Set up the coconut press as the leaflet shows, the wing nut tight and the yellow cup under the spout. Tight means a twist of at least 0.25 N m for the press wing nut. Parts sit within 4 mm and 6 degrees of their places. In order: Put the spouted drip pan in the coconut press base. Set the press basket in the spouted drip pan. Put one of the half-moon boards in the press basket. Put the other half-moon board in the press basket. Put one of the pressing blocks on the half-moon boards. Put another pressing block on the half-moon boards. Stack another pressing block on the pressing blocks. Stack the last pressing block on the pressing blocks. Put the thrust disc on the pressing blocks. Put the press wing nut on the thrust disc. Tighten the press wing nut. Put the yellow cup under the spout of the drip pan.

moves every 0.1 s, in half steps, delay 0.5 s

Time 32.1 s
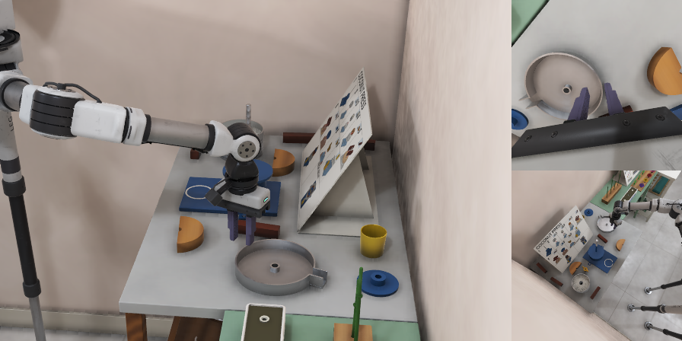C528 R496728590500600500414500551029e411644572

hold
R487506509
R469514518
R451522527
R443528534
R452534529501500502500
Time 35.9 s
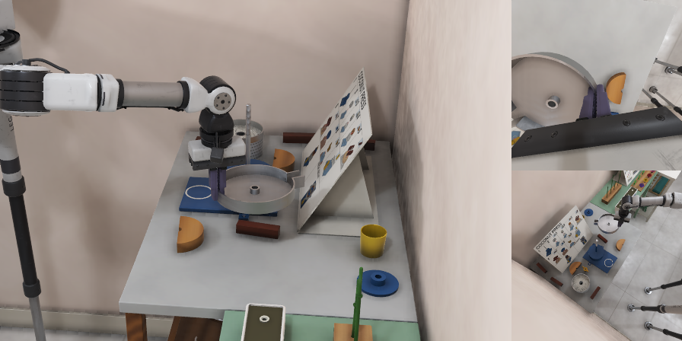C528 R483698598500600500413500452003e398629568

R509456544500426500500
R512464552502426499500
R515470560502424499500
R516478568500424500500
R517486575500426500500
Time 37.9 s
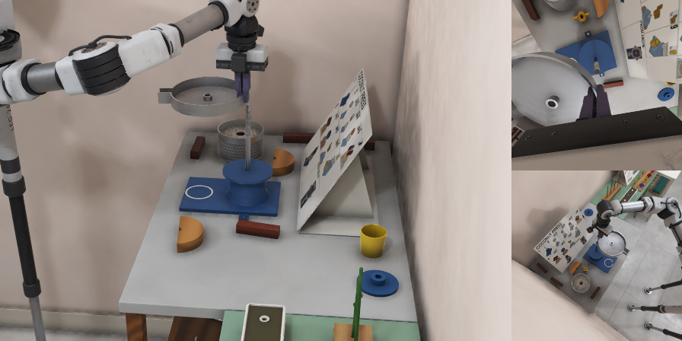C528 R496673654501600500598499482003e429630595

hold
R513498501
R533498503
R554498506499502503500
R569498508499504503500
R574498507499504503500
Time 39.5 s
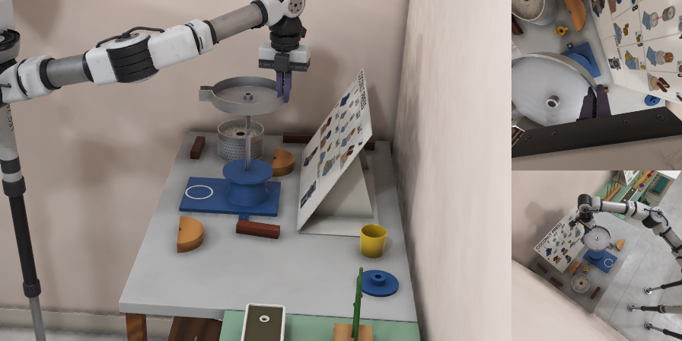C528 R519675656499600499598501479003e441633616

hold
hold
hold
hold
R498518501
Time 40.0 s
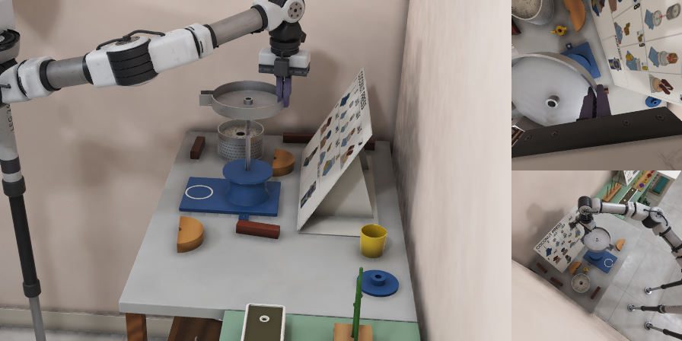C528 R519678656499600499598501479003e441634616

R497540499
R499564498
R499580498
R497586499
R497586499
R499586498
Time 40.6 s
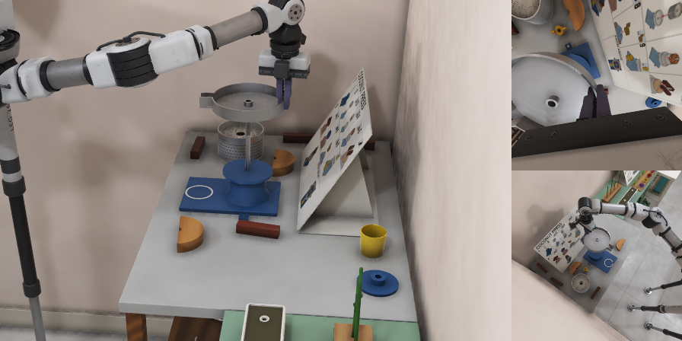C528 R519681656499600499598501479003e441637614

R499588498499500503500
R497572499
R497554499
R499538498
R499524498
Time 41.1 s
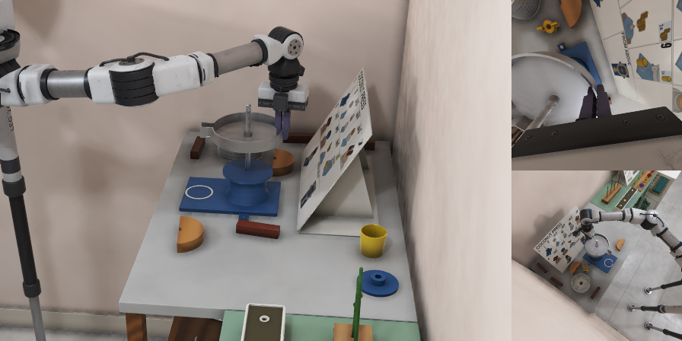C528 R519706656499600499598501478003e442648610

R499510498
hold
hold
R499500498500498500517
hold
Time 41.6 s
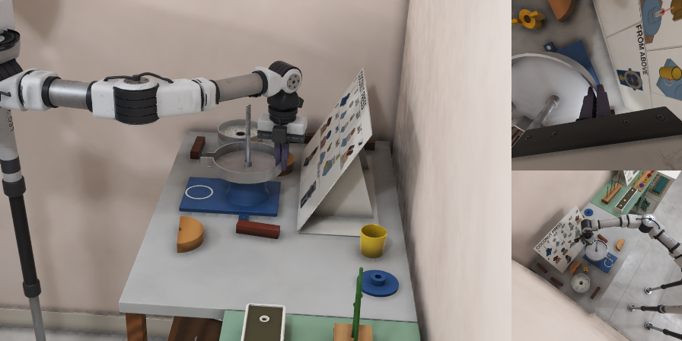C528 R519720656498600499598501478003e442655610

hold
hold
hold
hold
hold
hold
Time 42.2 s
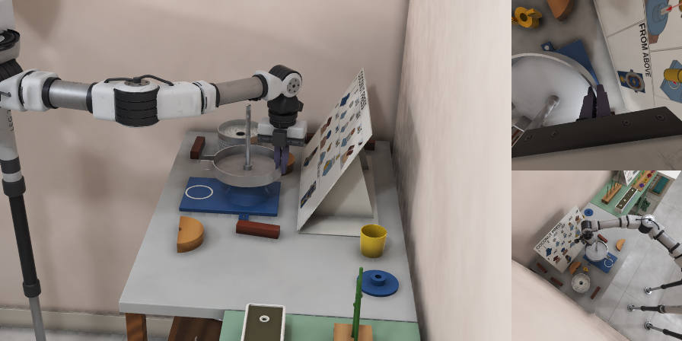C528 R519720656498600499598502478010e442655610

R498482501500500500504
R498464504502502499500
R495450515502508499500
R491448534500516500500
R483466563500530500500
R477490586500544500500
R475500597500550500500
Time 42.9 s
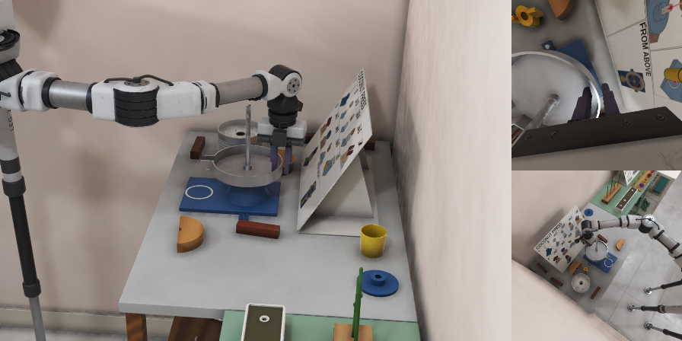C528 R518718656498600499598502479020e442653610

R475500597502550499500
R475500597502550499500
R475500597503548501500
R475500597503548501500
R475502594500550500500
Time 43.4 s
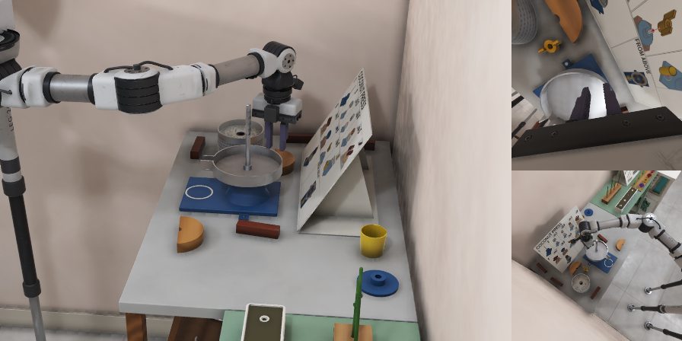C528 R514709671499600499588501453024e444649617

R477514586500546500500e509512558
R482526571502540499500
R489534543502528499500
R496532517500514500500
R500520504500506500500
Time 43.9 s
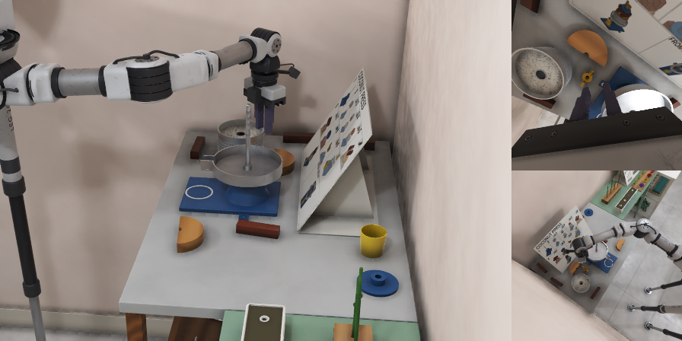C528 R507709698499600500558501418024e448648632

hold
R500500500
hold
hold
hold
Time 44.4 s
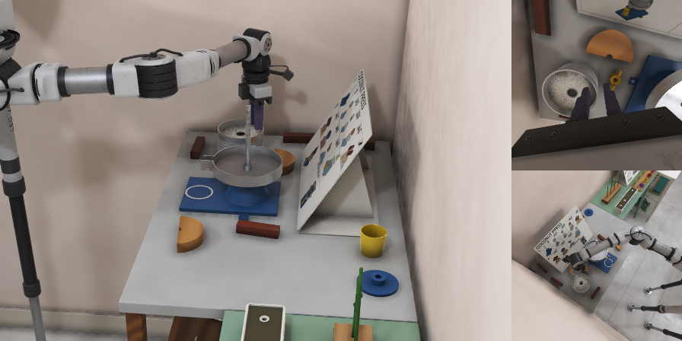C528 R504717711500600500534500406024e449652640

hold
R489510498
R478522495
R475532495
R476538496
R484538498
R494530499
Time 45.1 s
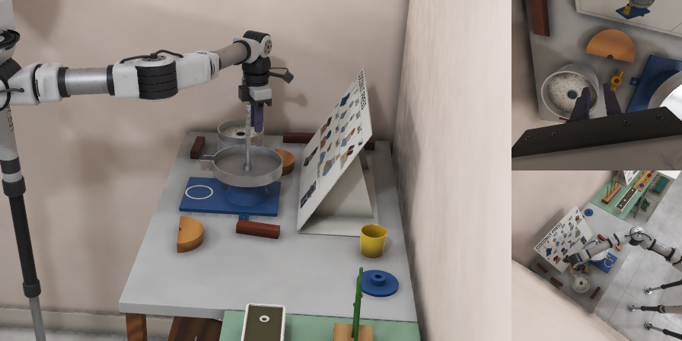C528 R503717711500600500533500406024e449653639

R499516498
hold
hold
hold
R500500500500500500476
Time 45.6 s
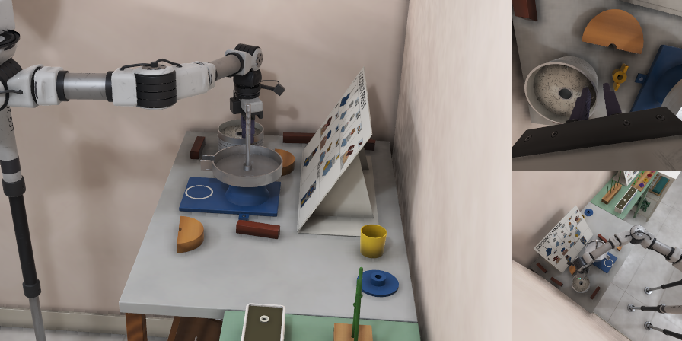C528 R498726710500600500533500406024e449656635

hold
hold
hold
hold
hold
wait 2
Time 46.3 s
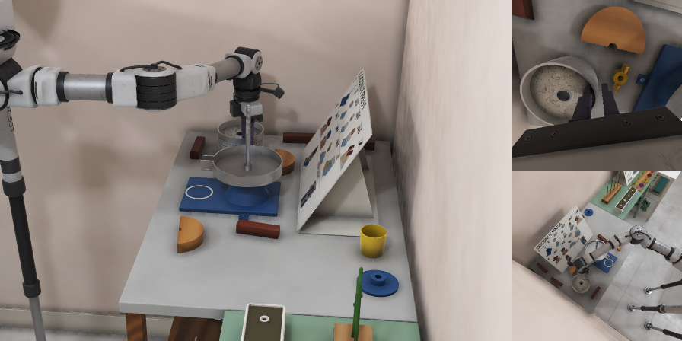C528 R498727710500600500533500406003e449657635

R500484500
R500468500
R499458503
R499456503
R500470500504500502500
R500488500
hold
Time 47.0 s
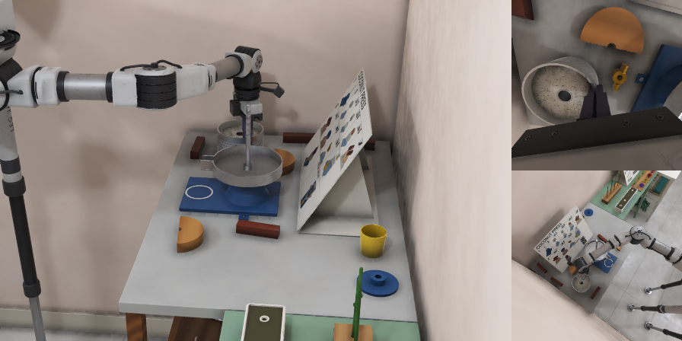C528 R498725709500600499533499406003e449655635

hold
hold
hold
R498494501504500500500
hold
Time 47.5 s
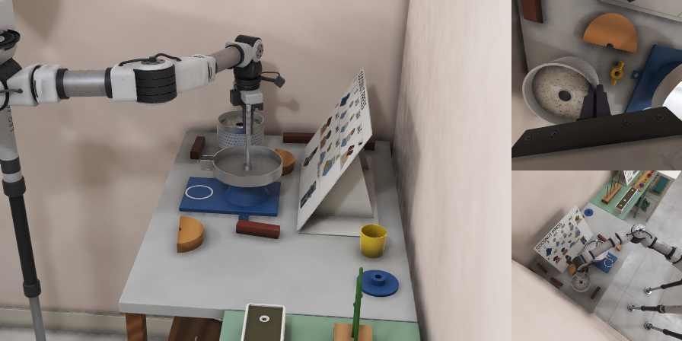C528 R498719710500600499534500406003e448653635

R500496500
hold
R500494500501502502500
R507480488501510502500
R515464476503522501500
R529444460504536500500
R535428447503548501500
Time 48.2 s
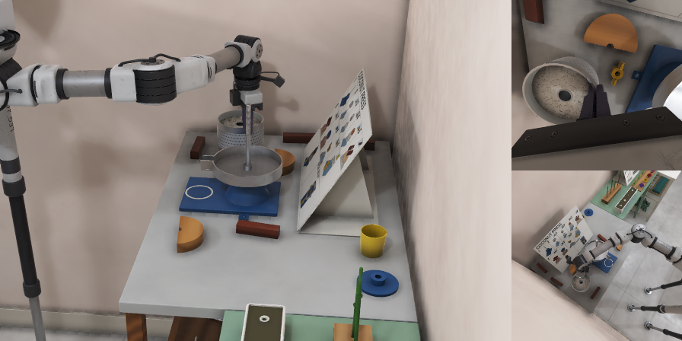C528 R498719710500600500533500406003e448653635

R535418440503554501500
R531414437503556501500
R523412433503558501500
R514412434503560501500
R503412431503560501500
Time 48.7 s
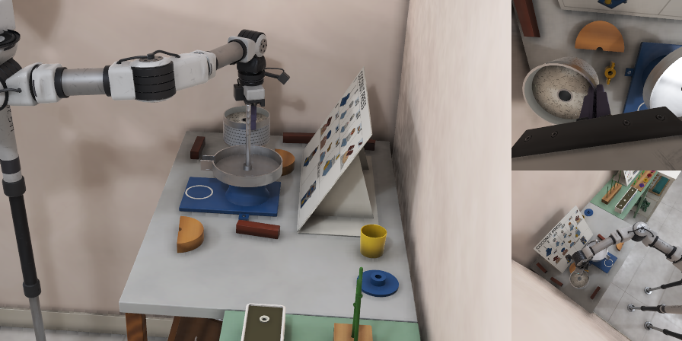C528 R504709701500600500508500400003e447647631

R494412432502558499500
R484412432502558499500
R478416433502558499500
R471420436503554498500
R469426441502550499500e465462453
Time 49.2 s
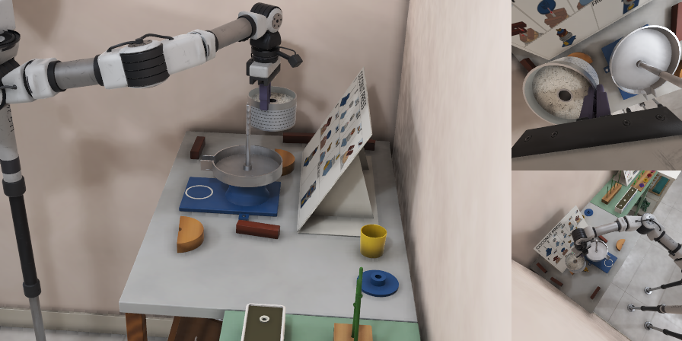C528 R509686683499600500453500411003e443635622

R475440454502538499500
R483460470502526499500
R491480487502514499500
hold
R500496500
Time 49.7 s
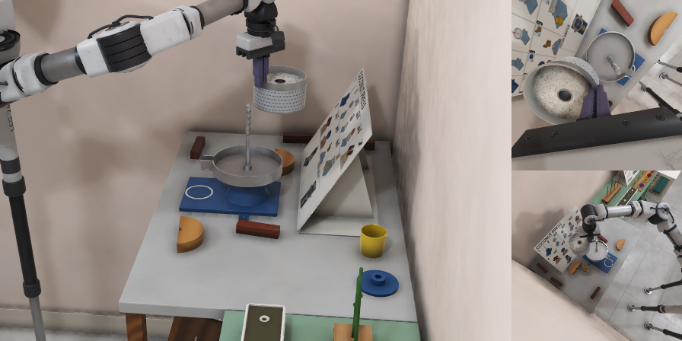C528 R504666667500600500418500443003e434623610

hold
R500496500500500496500
hold
hold
R483496492
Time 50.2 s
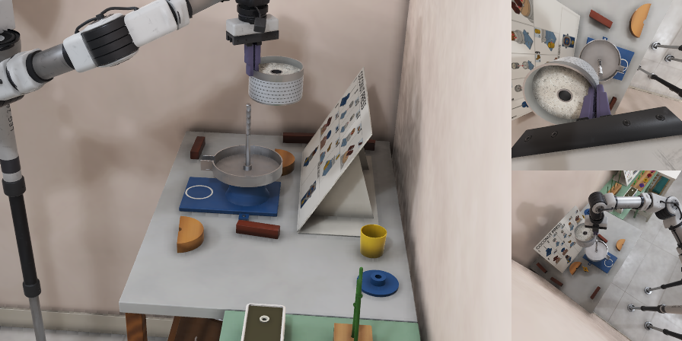C528 R501659661500600500409500458003e432620607

R463496483
R443494475500500496500
R434494471
R443500475
R462504482
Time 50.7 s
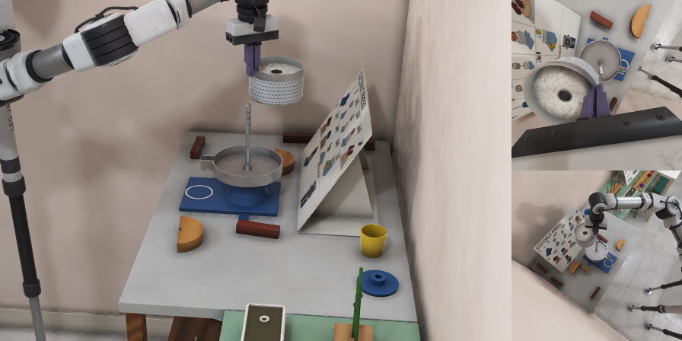C528 R499660660501600499409500458003e431620605

R482508490
R494514499
R500528500
R500544500
R499562498
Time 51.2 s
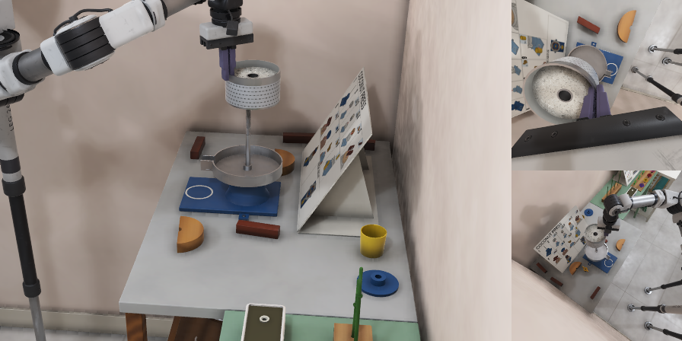C528 R485660653502600499409501458003e421617593

R499574498
R501580497
R499580498e509540487
R499580498e509544487
R499574498
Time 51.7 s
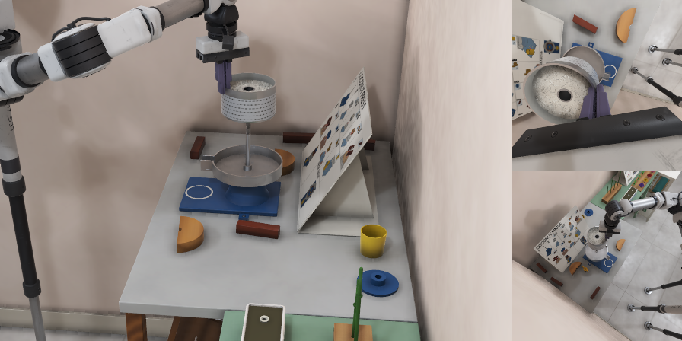C528 R485671653502600499409501458003e421622590

R499558498
R499540498
R500518500
R500502500
hold
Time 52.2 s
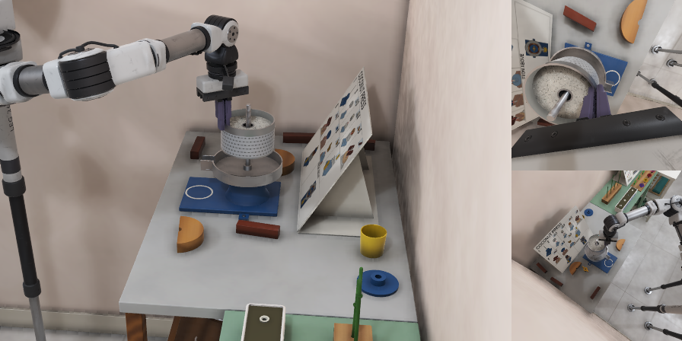C528 R485696653502600499409501458003e423632586

hold
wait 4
R502498506502500496500
R502502511503500493500
R501510509
R499516503
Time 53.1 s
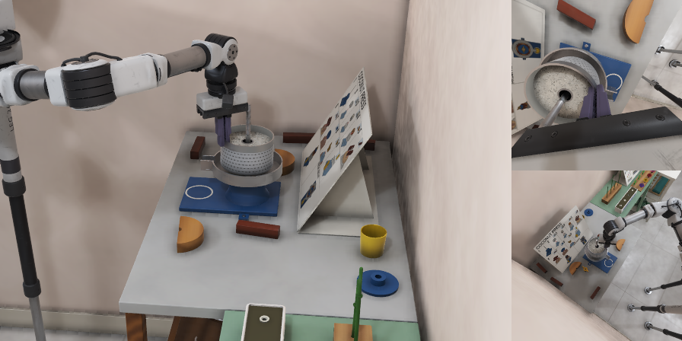C528 R484700653502600499409501458003e424635586

R500518500
R502516499
R500506500
R500498500
hold
hold
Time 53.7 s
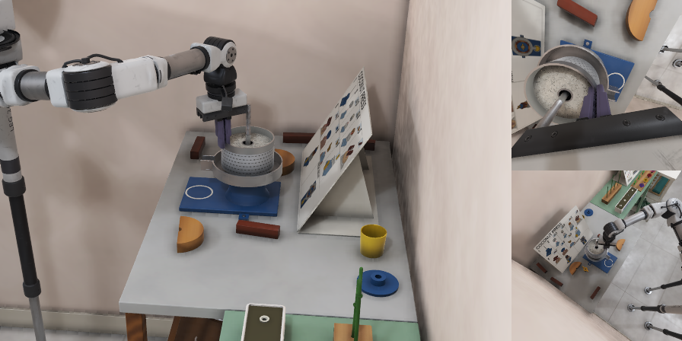C528 R485704654504600500409503458003e424637586

hold
hold
hold
R500502500500500500514
hold
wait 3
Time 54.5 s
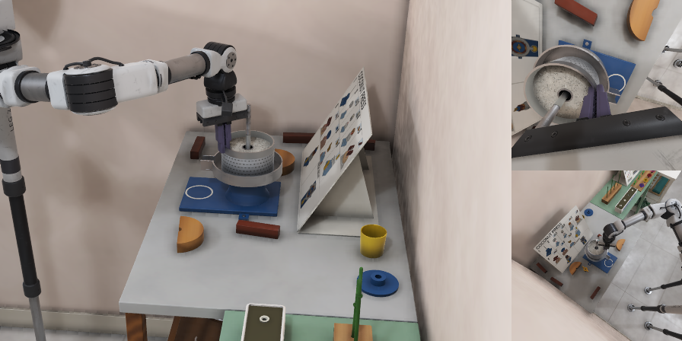C528 R485705654504600500409503458003e424638586

hold
hold
hold
R500484500
R497468499
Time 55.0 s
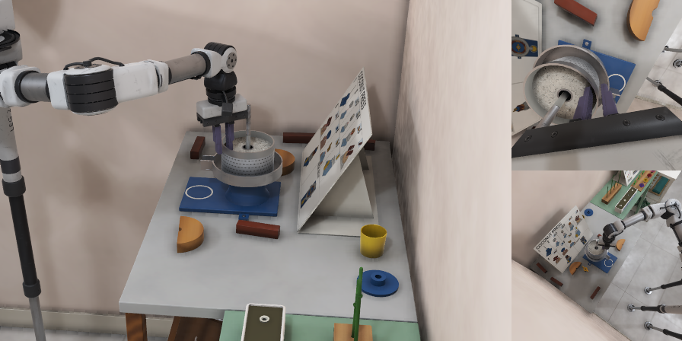C528 R485705654504600500409503458017e425638586

R484456498
R472458497
R466472496
R468492494
R480500499
hold
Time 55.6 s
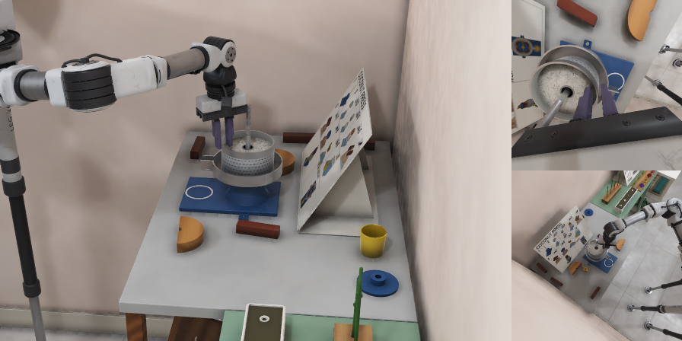C528 R483699654504600500409503458017e423635585

hold
hold
B503502505
B513508519
B525515536
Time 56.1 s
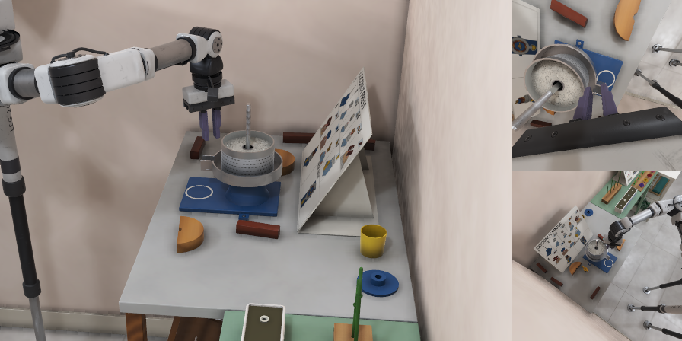C528 R477696653504600500409504458017e419632582

B534521549
B537523554
B534521549
B525515536
B512507518
hold
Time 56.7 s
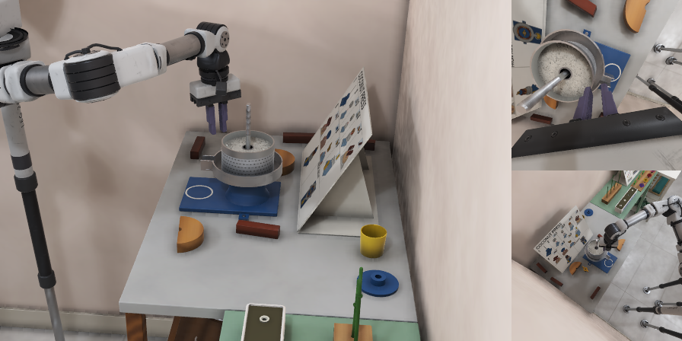C528 R486695668504600500413504451017e437632596

hold
hold
hold
hold
hold
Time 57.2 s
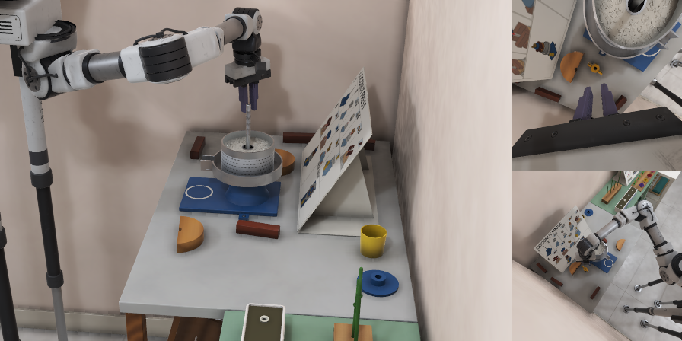C528 R499696696504600500420503440017e457632615

R511514502500510500540
R526534507497522499540
R542552513494534499540
R554566518494542499540
R560576519494548499540
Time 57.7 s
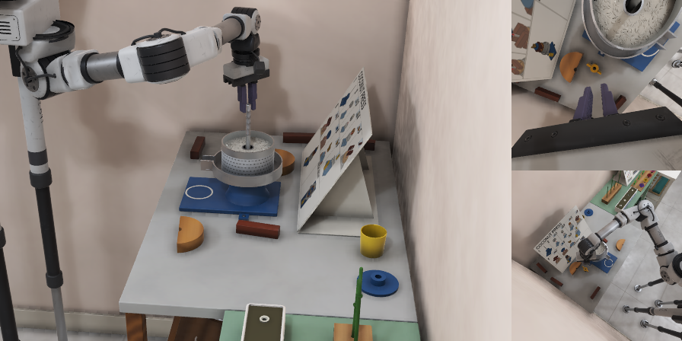C528 R499696695504600501420504440017e457632614

R561578520494552499528
R560576519496550500500
R554570518496546500500
R542556513496536500500
R530538509497524499500
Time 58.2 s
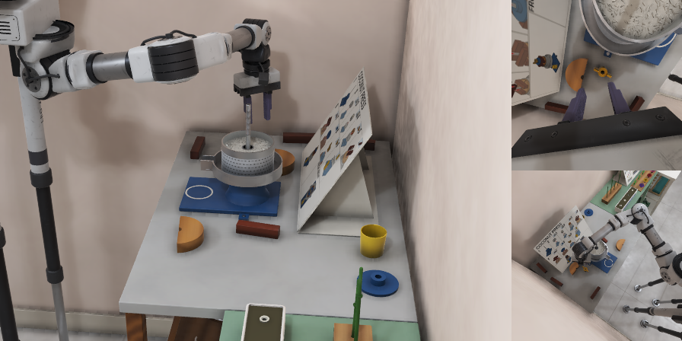C528 R510711699503600495405501470062e464637624

R515518505499514498500
hold
hold
hold
hold
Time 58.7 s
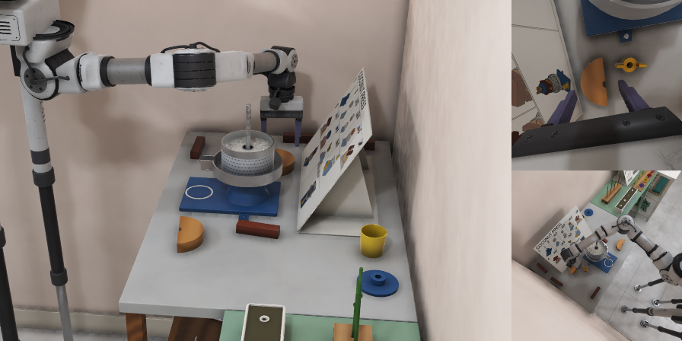C528 R522727703499599490400500505076e471647638

R502508511
R501516521
R501526528
R502532529
R500532519
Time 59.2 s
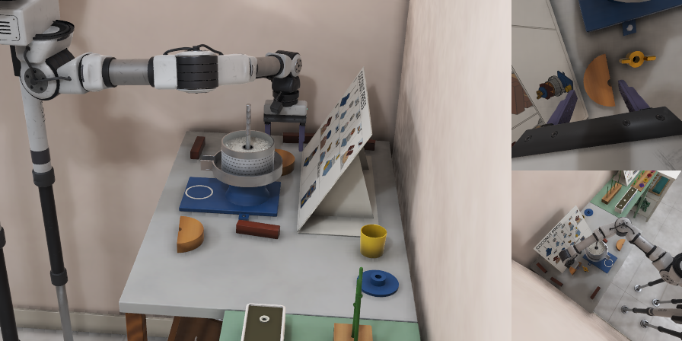C528 R523728703499599490400500509076e471648639

R500526507
R501514502
hold
hold
R500500500500500500460
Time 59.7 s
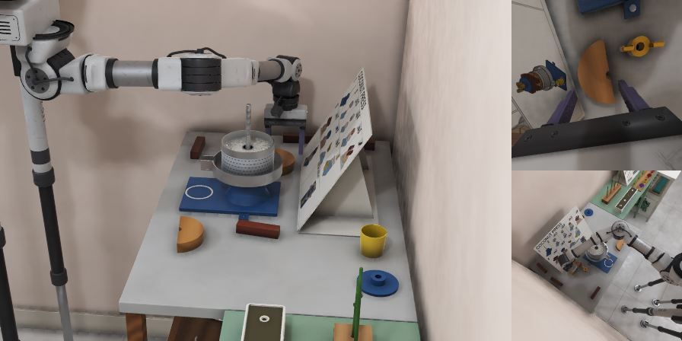C528 R523735710499599489400500509076e473652645

R500500500500500500460
R500500500500500500460
hold
R500500500500500500460
R500500500500500500460
R500500500500500500490
R500500500500500500490
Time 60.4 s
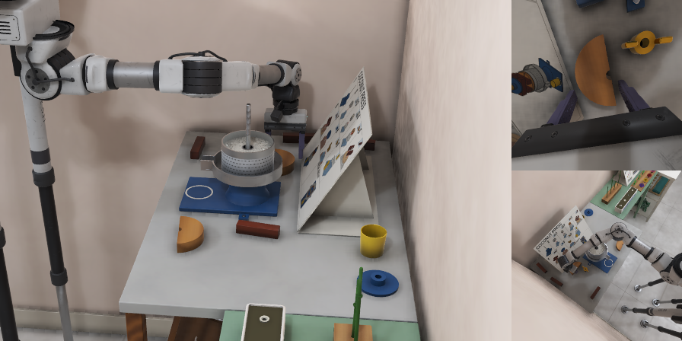C528 R523737710499599489400500509074e473653645

R500500500500500500490
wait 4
R500482500
R500460500
R498436501
R498418501
R497406499
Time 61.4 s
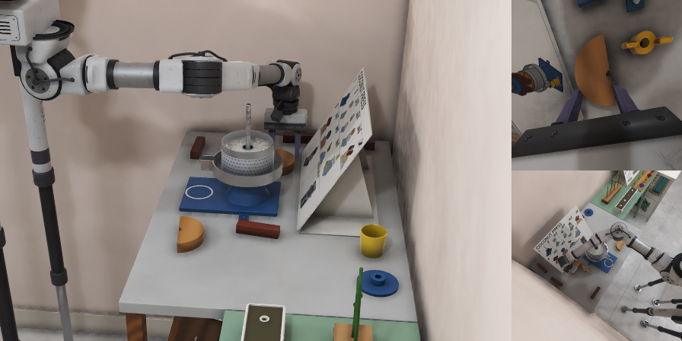C528 R523737710499599489400500509055e473653645

R499400498
R498400494
R495402484
R486414464
R479430442499500503500e475468447
